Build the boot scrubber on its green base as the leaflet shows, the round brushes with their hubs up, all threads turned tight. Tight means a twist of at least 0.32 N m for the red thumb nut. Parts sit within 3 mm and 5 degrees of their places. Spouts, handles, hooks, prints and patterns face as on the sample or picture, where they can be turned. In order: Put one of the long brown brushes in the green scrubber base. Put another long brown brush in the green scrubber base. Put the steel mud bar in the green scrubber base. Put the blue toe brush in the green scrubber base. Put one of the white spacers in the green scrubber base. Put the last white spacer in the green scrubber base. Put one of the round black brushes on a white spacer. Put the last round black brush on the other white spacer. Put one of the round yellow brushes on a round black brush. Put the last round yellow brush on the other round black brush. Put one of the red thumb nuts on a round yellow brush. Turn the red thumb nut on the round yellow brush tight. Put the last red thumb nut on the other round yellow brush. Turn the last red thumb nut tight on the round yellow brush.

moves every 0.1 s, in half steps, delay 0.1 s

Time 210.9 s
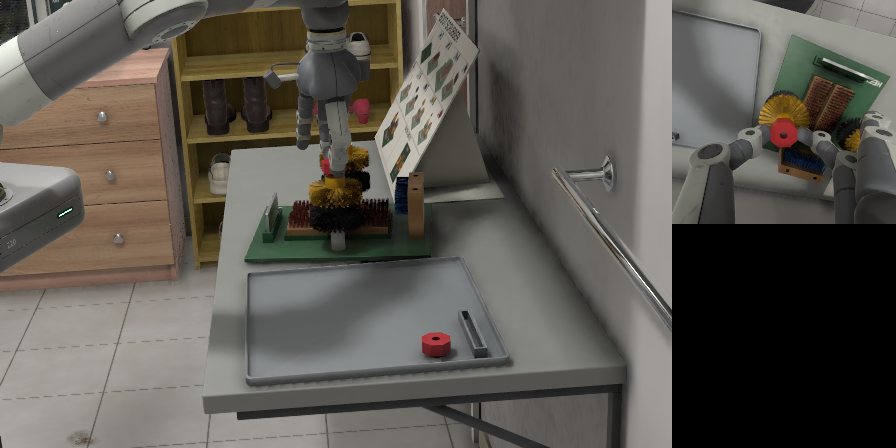C522 R492645671500600499488501599031t500471675i530608670m500526678r470608670e443565587

R500498500500594500500e501504498
R500498500500594500500
R500500500500594500500e502504496
R500500500500594500500
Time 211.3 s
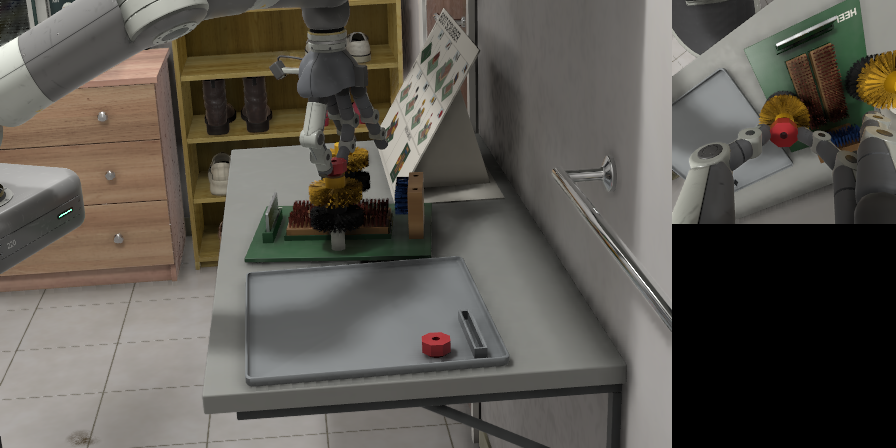C522 R492645672500600500557501582031t500471675i530608670m500526678r470608670e443565587

R500498500500592500500e501502498
R498498499500592500500
R498500499500594500500e500504496
R498500499500594500500
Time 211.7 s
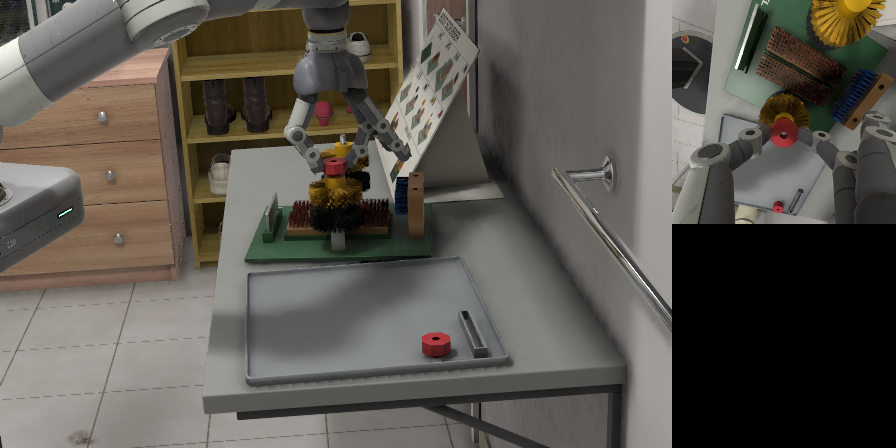C522 R492645672500600500597500524031t500471675i530608670m500526678r470608670e443566586

R500498500500594500500e501502498
R498498499500594500500
R498500499500592500500e502504496
R498500499500592500500
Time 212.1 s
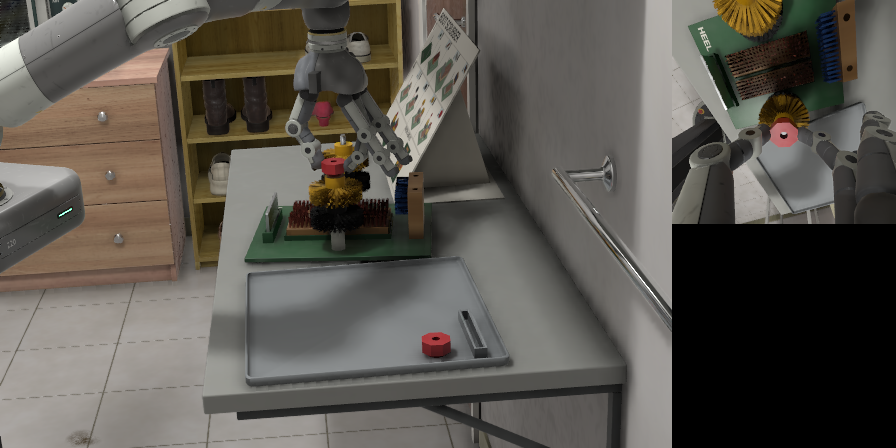C522 R492645671500600500589500454031t500471675i530608670m500526678r470608670e444566586

R498498499500594500500e502506496
R498498499500594500500
R498498499500594500500
R498500499500592500500e501502498
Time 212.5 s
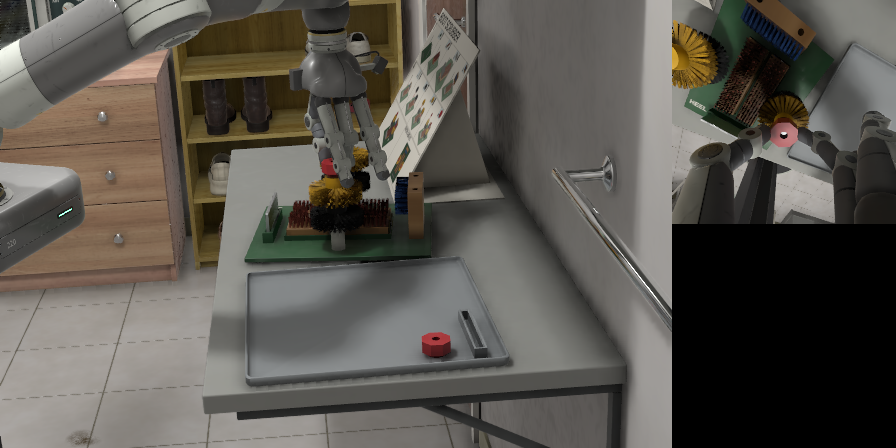C522 R492645671500600500536500407031t500471675i530608670m500526678r470608670e444567585

R498500499500592500500
R498498499500594500500e502506496
R499498502500586500500
R500498500500568500500
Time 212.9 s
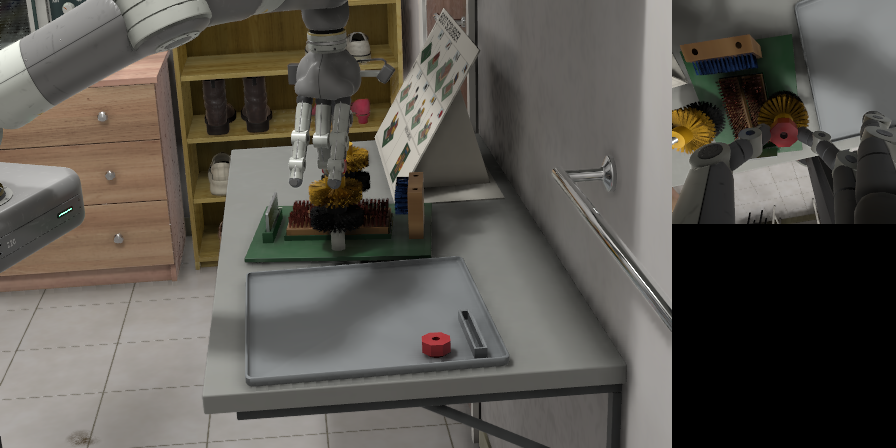C522 R492646671500600500466500406031t500472675i530608670m500526678r470608670e444568585

R498498499501546498500
R497498501501522498500
hold
hold
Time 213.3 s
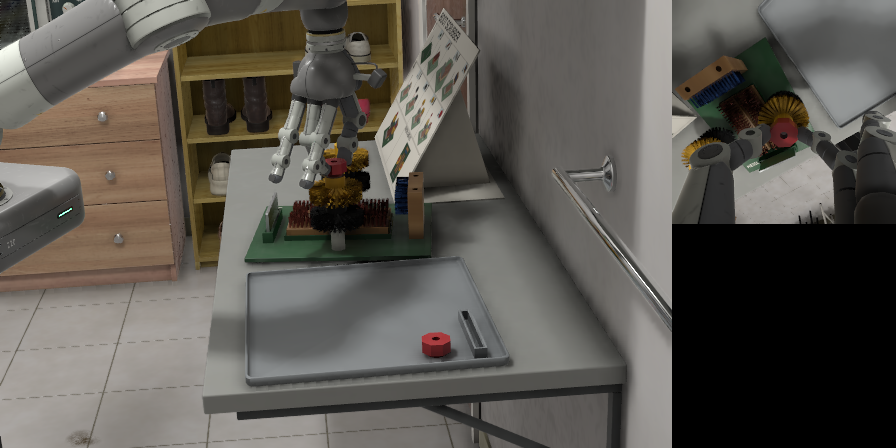C522 R492646671501600500441501420031t500471675i530608670m500526678r470608670e444567585

Rt500514496m500478493
R500498500500496500500t500505499m500492498
R499498502499484502500t500499500m500501500e504506502
R499500502499468502500t500498500m500502500
R499500502500440500500t500497500m500503500
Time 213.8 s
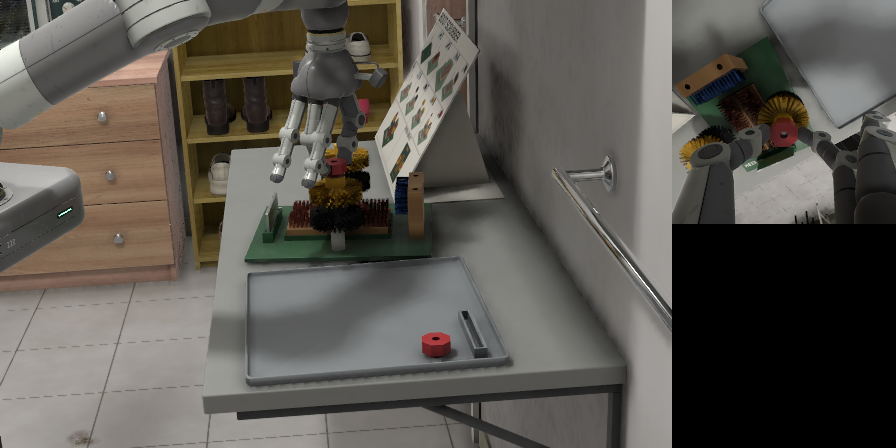C522 R492645671500600500445500416033t500471676i530608670m500527678r470608670e444568585

R500500500500416500500t500496500m500503500e499498502
R501500498500408500500t500495500i500507495m500505500r500508495
R501500498500406500500m500505499r500511492e500500500
R498498499500406500500t500497500i500506495r500508494
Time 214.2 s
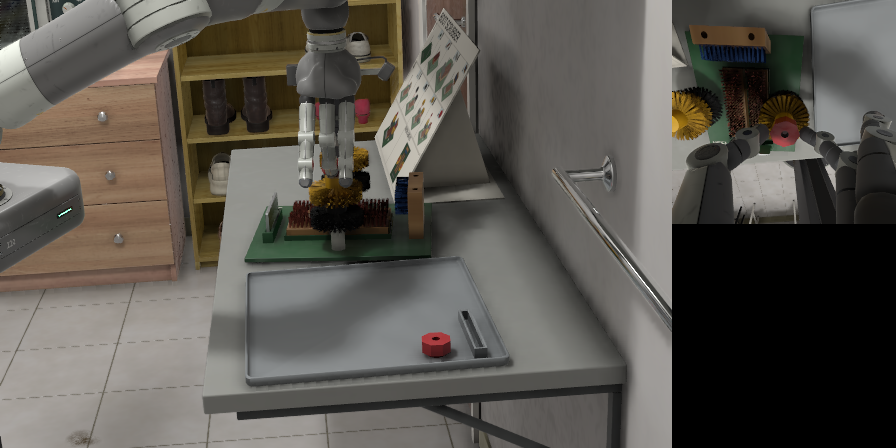C522 R492646672500600500499500400042t500467676i530610669m500532679r470609670e444567586

R500500500500406500500i500506495m500501500r500505496
R500500500500406500500r500505496e499498502
R500500500500406500500i500507494
R501500498500406500500i500507495r500505496e500500500
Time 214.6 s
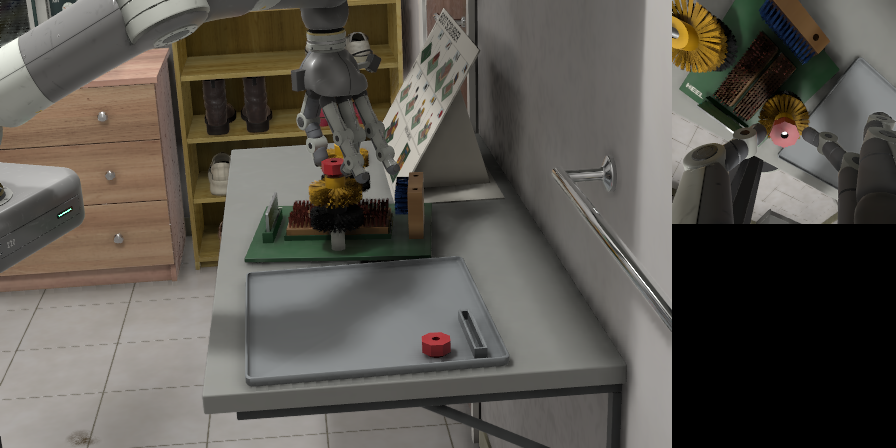C522 R492645672500600500566500425047t500464676i530614666m500535678r470616665e444566586

R500500500500406500500i500505496r500505495
R500500500500408500500i500505496r500505495e500500500
R500500500500408500500i500506494
R498500499500406500500r500503497e500498500
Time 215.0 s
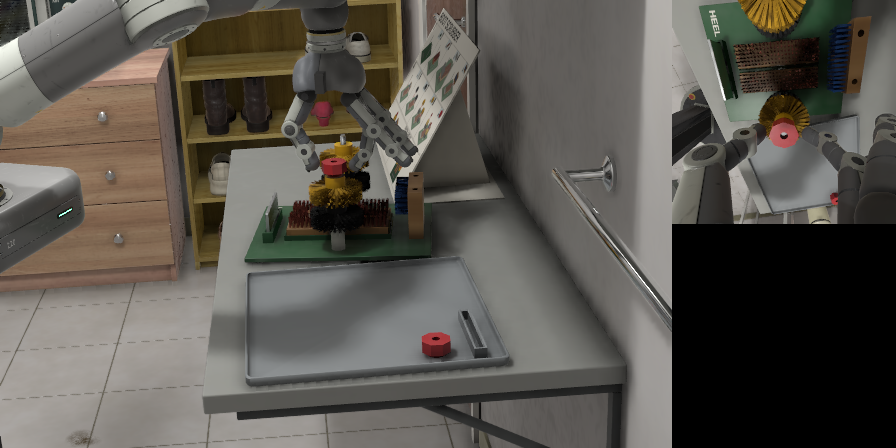C522 R492645672500600500599500488047t500464676i530619662m500535678r470620662e444566586

R498498499500406500500i500504496
R500498500500406500500i500503497r500503497e500500500
R501500498500406500500i500503497r500503497
R501500498500406500500r500503497e500500500
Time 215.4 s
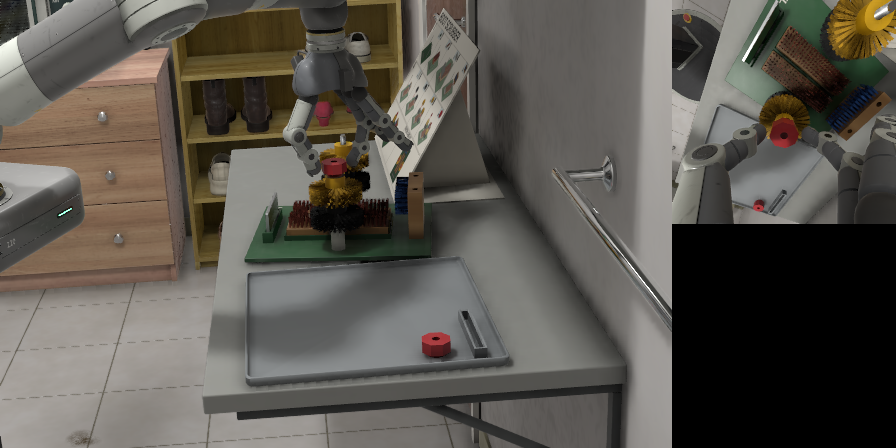C522 R492645672500600500582499557047t500464676i530620661m500535678r470618663e443565586

R500500500498406499500i500503497
R500500500498406499500i500506494r500505496e501500503
R500500500500406500500
R500500500500406500500i500507494r500505496e500502500
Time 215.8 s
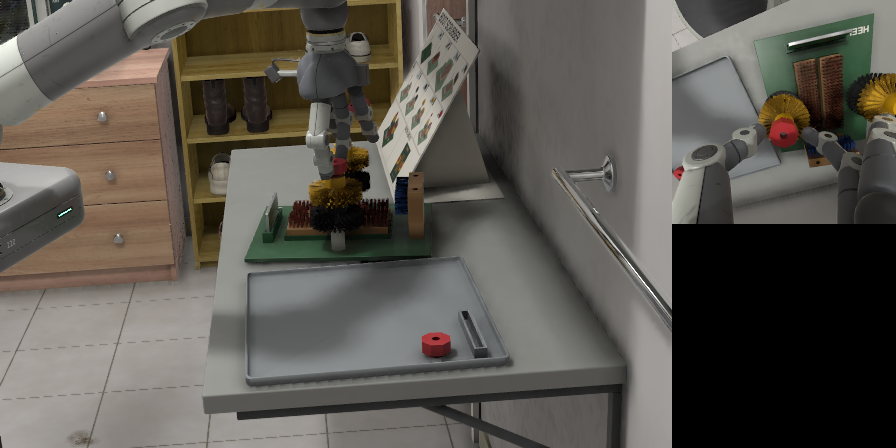C522 R492646672500600500523500597047t500464676i530618663m500535678r470616664e443565586

R500498500500406500500r500505496
R500498500500408500500i500504497r500504496e500500500
R500500500500408500500i500503497
R500500500500406500500r500504496e502500501
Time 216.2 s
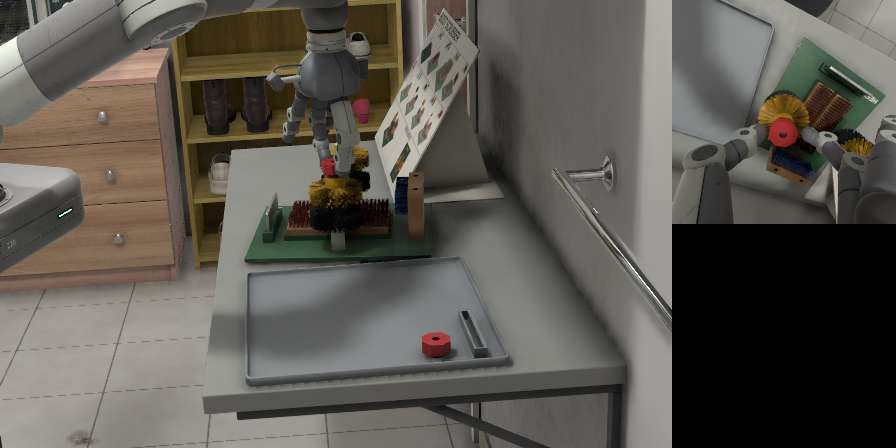C522 R492645672500600501453500588047t500464676i530623658m500535678r470621660e443565586

R500500500500406500500r500503497
R500500500500406500500e499500502
R500500500500406500500
R500498500500414500500r500503497e500500500
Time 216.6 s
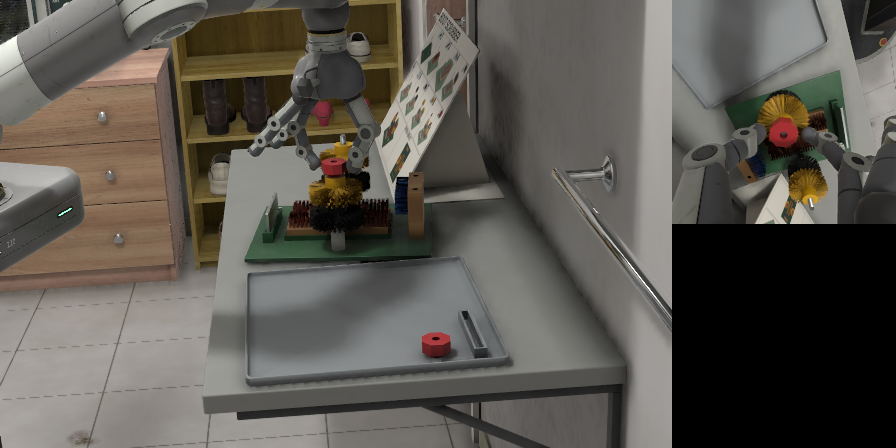C522 R492646672499600501406499534047t500464676i530625657m500535678r470620661e443565586

R500498500500432500500
R500500500500454500500r500503497
Rr500503497
R498500499500496500500r500503497
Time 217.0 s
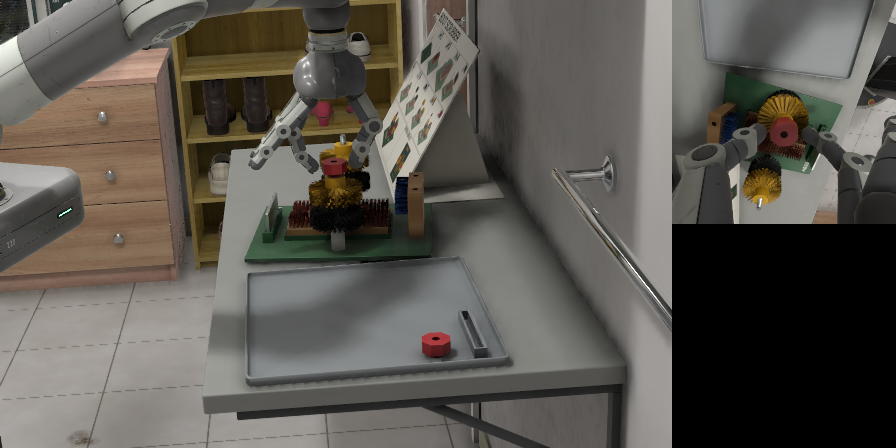C522 R492645672499600500402499482047t500464676i530625656m500535678r470618663e443565587

Rr500503497
hold
Rt500508500m500492500r500508493
Rt500502499i500499501m500497499
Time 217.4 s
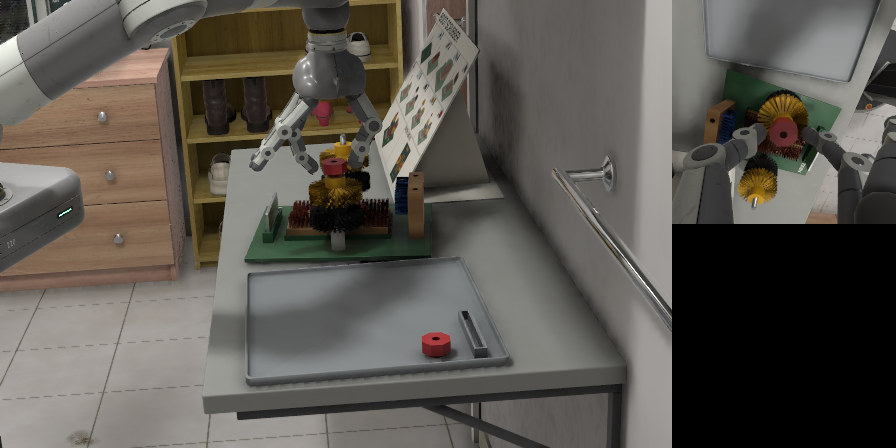C522 R492645671499600500402499480047t500464676i530625656m500535678r470616665e443565586

Rt500507498i500496504m500489497r500506495
Rt500505500i500500501m500495500r500506495
R500500500499508497500t500504501m500497501
R500500500499522497500t500502500m500496500
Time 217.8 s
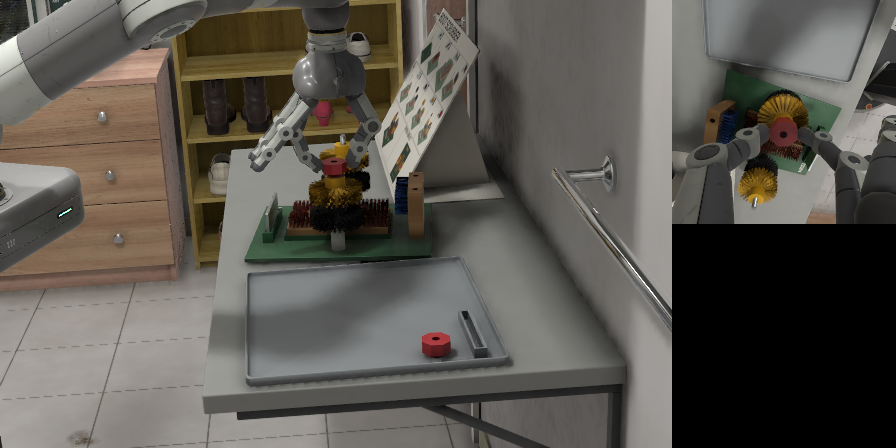C522 R492645672499600500402499480034t500469675i530623658m500527677r470620661e443565586

R500500500500542500500t500508497i500497502m500485495r500498501e503504499
R501500498500570500500t500514495i500493505m500476491r500493506
R501500498500588500500t500515495i500491507m500476491r500490508e501504498
R500500500500594500500t500517495i500494505m500474490r500492506
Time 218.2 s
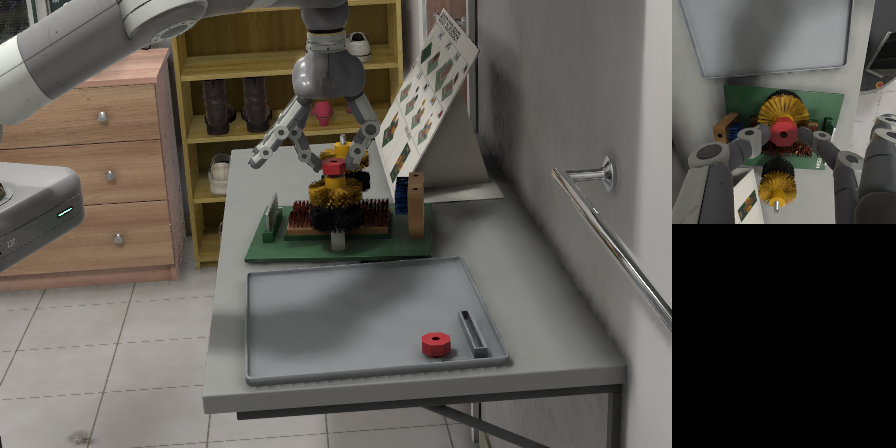C522 R492645672500600500401500514032t500471675i530617663m500526677r470619662e443564587

R501500498500594500500i500497502r500494504e502502501
R501500498498594499500i500499501r500497502
R500500500500594500500i500498501e500502500
R500500500500594500500i500497502
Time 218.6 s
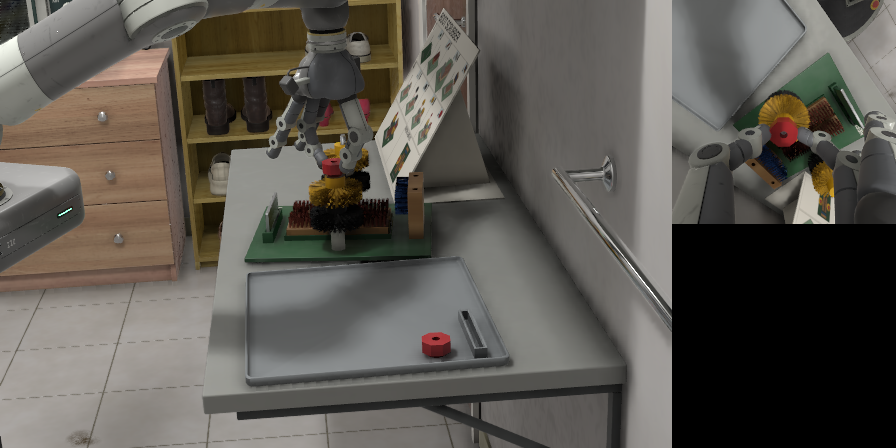C522 R492646672500600499435501576031t500471675i530610669m500526677r470606671e443565587

R501500498500594500500e502504496
R498500499500596500500i500496502r500502498
R498500499500596500500e502504496
R498500499500594500500
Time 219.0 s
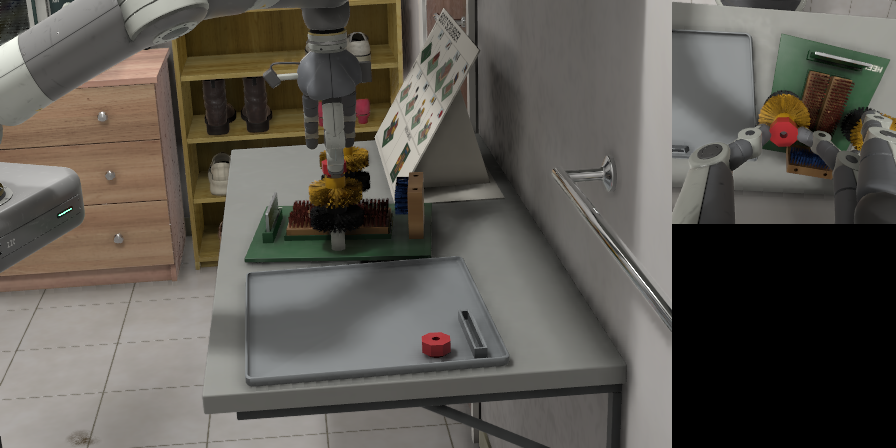C522 R492646672500600500502500600031t500471675i530606671m500526677r470605672e443565587

R500500500500594500500i500496502e501504498
R498500499500594500500
R498500499500594500500i500495502e501504498
R500500500500594500500
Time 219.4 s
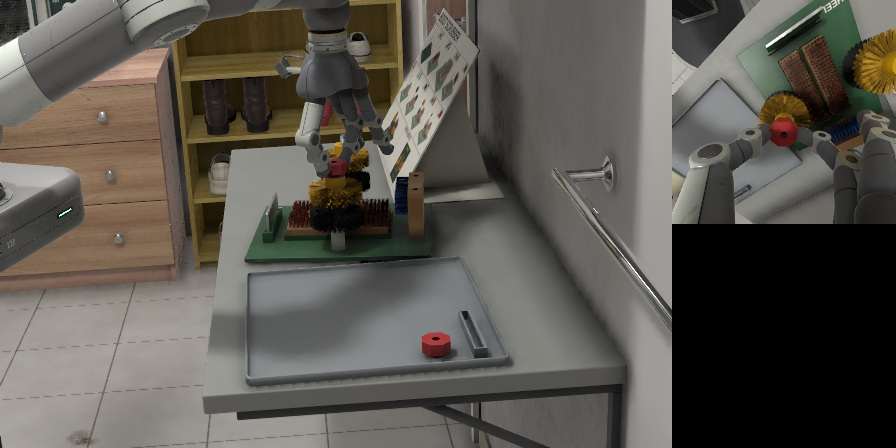C522 R492646671500600500568501573031t500471675i530602673m500526677r470602674e443566586

R500500500500594500500i500496502e501504498
R499500502500594500500i500496502
R499500502500594500500e502504496
R499500502500594500500
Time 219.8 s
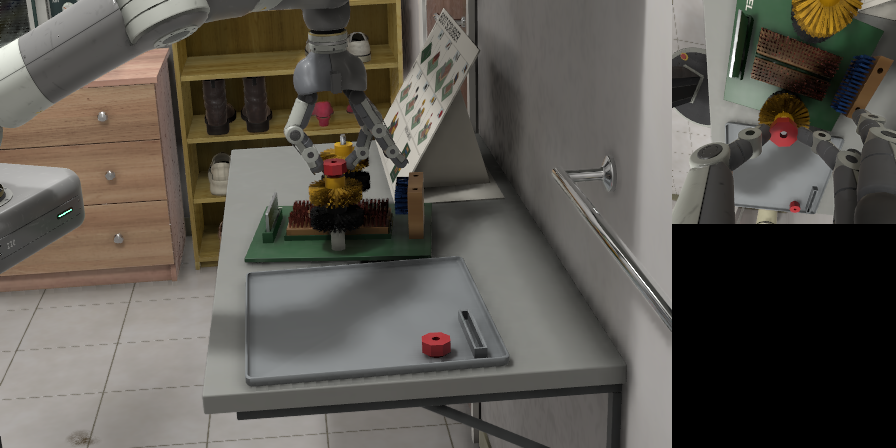C522 R492646671499600500600501509031t500471675i530597676m500526677r470602674e444566586

R500500500500594500500e502504496
R499500502501594498500
R499500502501594498500e500504496
R499500502500594500500
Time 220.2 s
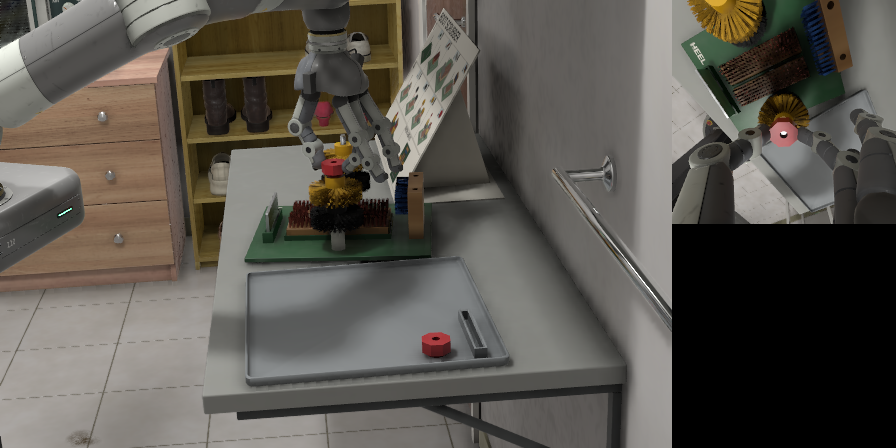C522 R492646671500600500580500440031t500471675i530595676m500526677r470602674e444567586

R502500501500594500500e503504499
R502500501500596500500
R500500500500594500500e501504498
R502500501500594500500
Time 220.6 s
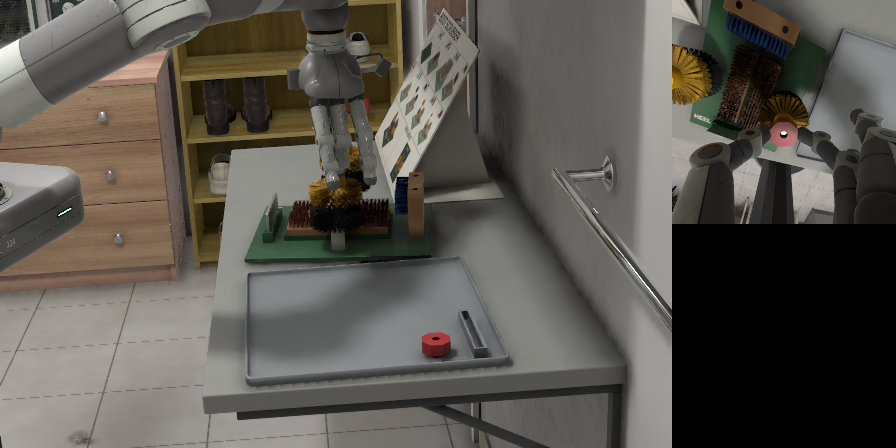C522 R492646671500600500520500402031t500471675i530595676m500526677r470602674e444567585

R502500501500594500500e501504498
R502500501501580498500
R502500501500560500500
R500500500500536500500
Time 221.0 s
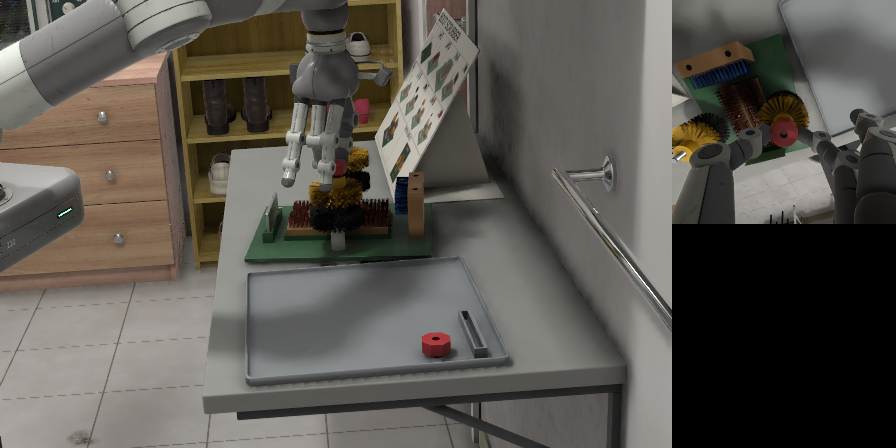C522 R492646671500600500453501412031t500471675i530595676m500526677r470602674e444568585

hold
hold
Rt500514496m500478492r500506497
R502500501500496500500t500506498m500490497r500502499
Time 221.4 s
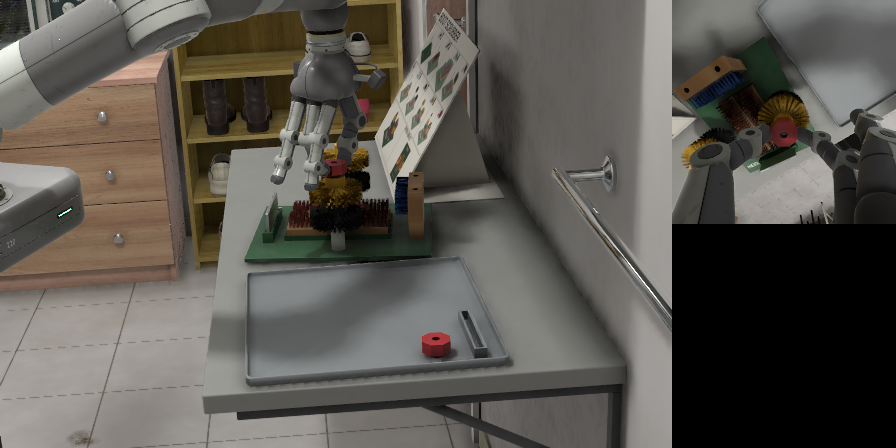C522 R492646671500600500440500420031t500471675i530595676m500526677r470602674e444568585

R502500501500486500500t500499500m500501500r500499500e504506502
R502500501500468500500t500498500m500501500
R503500499500440500500t500497500m500502500r500498501
R500500500500418500500t500496500m500503500e499498502
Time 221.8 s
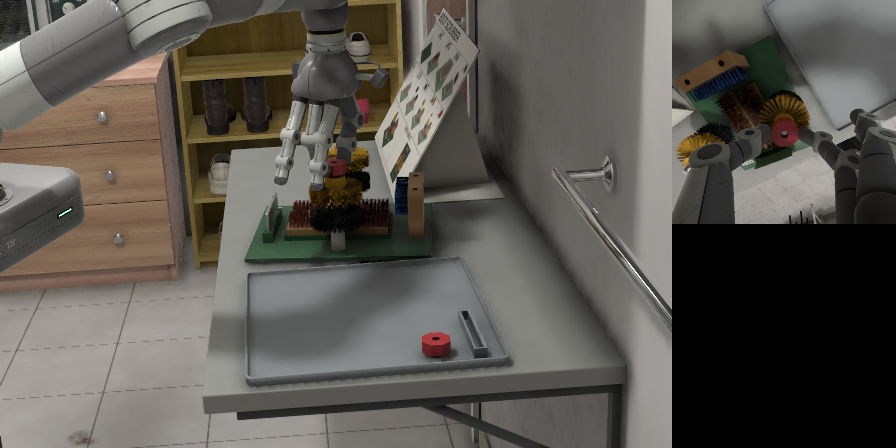C522 R492646672500600500450500413035t500470675i530595676m500529678r470602674e444568585

R500500500500408500500t500494500i500512494m500505500r500510494
R500500500500406500500i500517491m500505500r500515490e499498502
R500498500500406500500i500517490m500503500r500512492
R498500499500406500500i500514490r500508494e500498500
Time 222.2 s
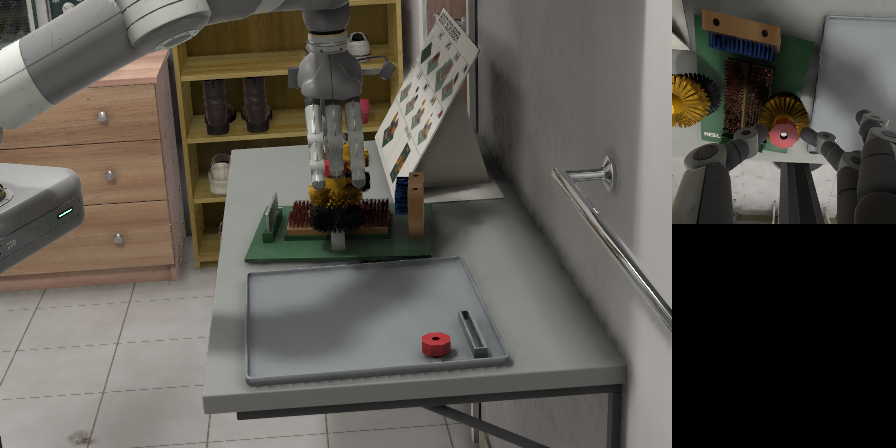C522 R492646672500600500516500401045t500465676i530605672m500533678r470610669e444567586

R498500499500406500500i500511491r500506495
R500500500500406500500i500510491r500506495e500500500
R500500500500406500500i500507494r500505496
R500500500500406500500r500505496e500500500
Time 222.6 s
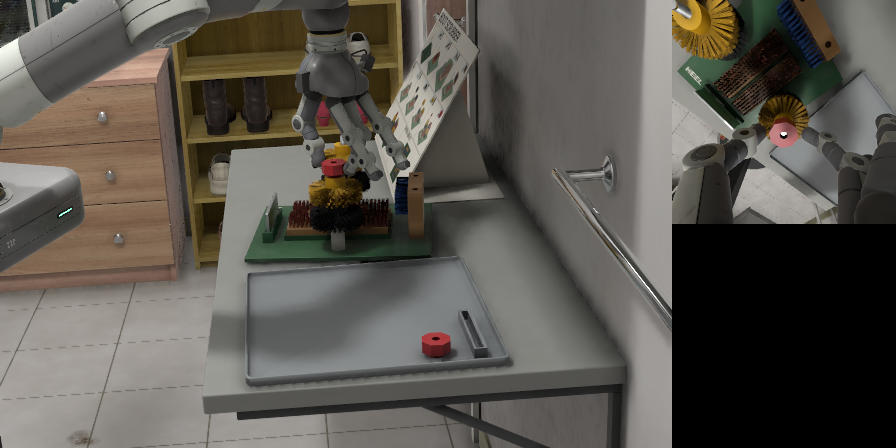C522 R492646672500600500577500437047t500464676i530620661m500534678r470618663e444566586

R500500500500406500500r500504496
R500500500500406500500r500503497e500500500
R500500500500406500500i500501500r500503497
R499500497500406500500r500505496e500500500
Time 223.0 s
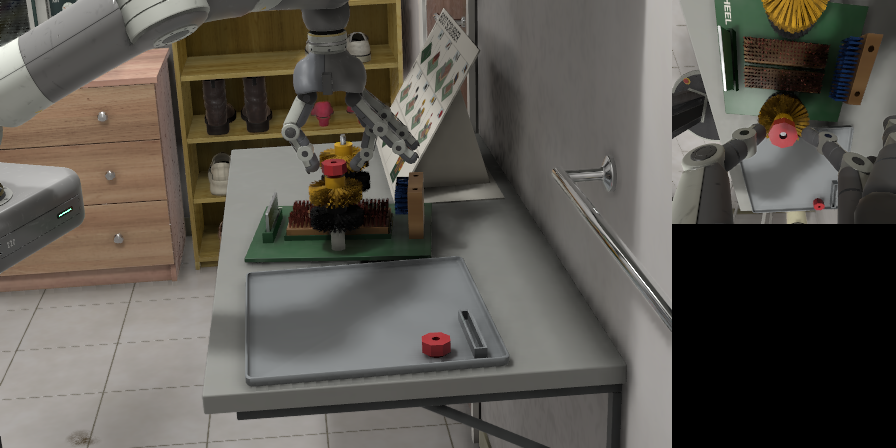C522 R492646672500600500600500505047t500464676i530624657m500534678r470621660e444566586

R499498497500406500500
R500498500500408500500r500503497e500500500
R500500500500406500500
R500500500500406500500e501500503
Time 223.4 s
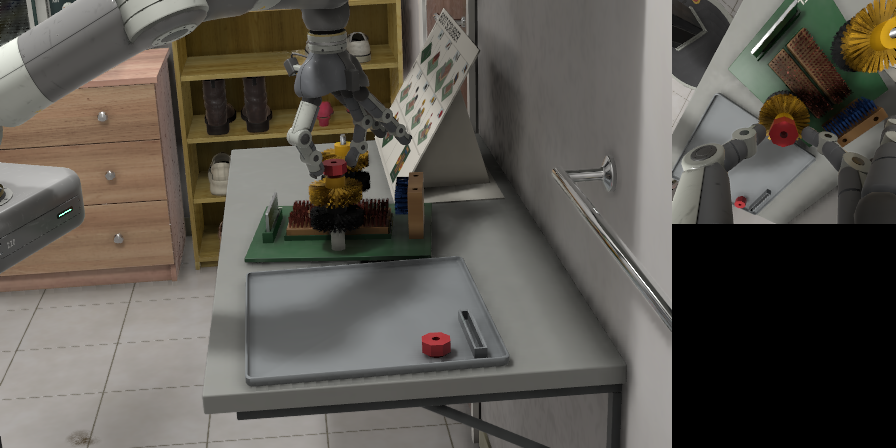C522 R492646671500600500572500570047t500464676i530625657m500534678r470625657e443566586

R500500500500406500500
R500500500500406500500e501498503
R500500500498406499500
R500500500500406500500e499500502
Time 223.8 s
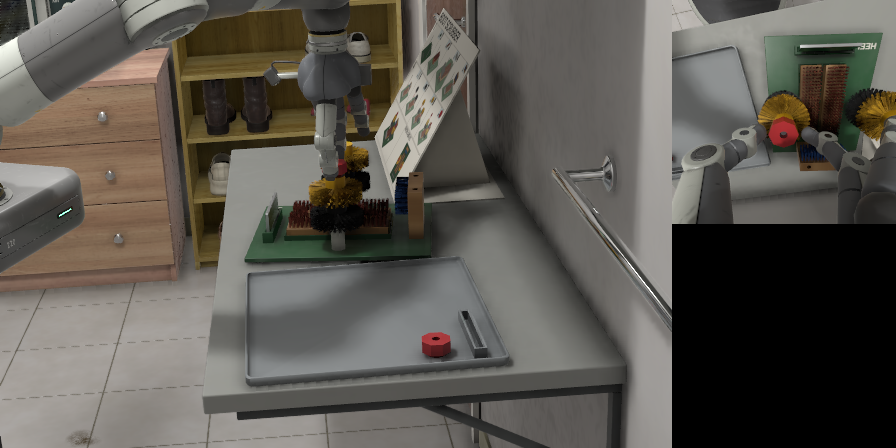C522 R492646672500600500507500600047t500464676i530625657m500534678r470625657e443566586

R500498500500406500500
R501498498500408500500e500500500
R500498500500408500500
R500500500500406500500e501502498
